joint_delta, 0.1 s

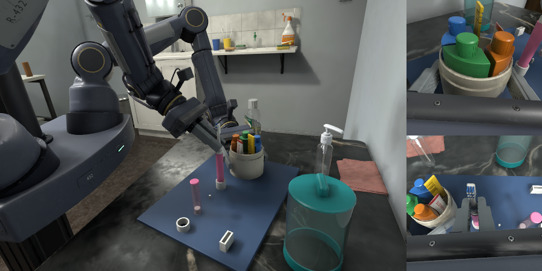R joints -30 58 20 116 73 -73 144, 450 16 126, 76 -20 -62, -26 -96 0, 10. L joints 29 64 9 101 82 50 9, 513 92 42, 42 -87 -26, -90 -43 0, 89. Torso joints 417. Base. Camera 526 -466 365, -20 89 -41, 98 18 -8

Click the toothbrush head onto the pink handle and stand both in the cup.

R502478510501521507475490 L500499500501500499501492 B500500500
